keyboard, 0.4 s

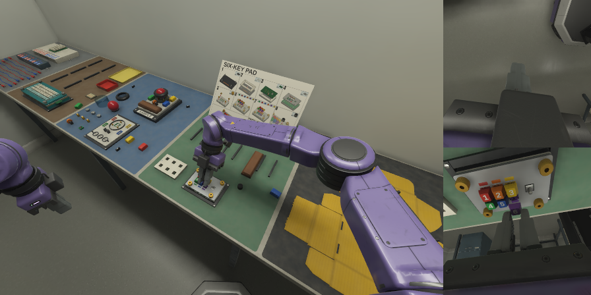R -61 566 345, -22 91 -36, 85 0 -52, 14. L -433 488 213, 0 100 0, 63 0 -78, 0. Base. Camera 638, 0 75 66, 100 0 0

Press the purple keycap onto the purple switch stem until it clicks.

R> f5 s1 x4
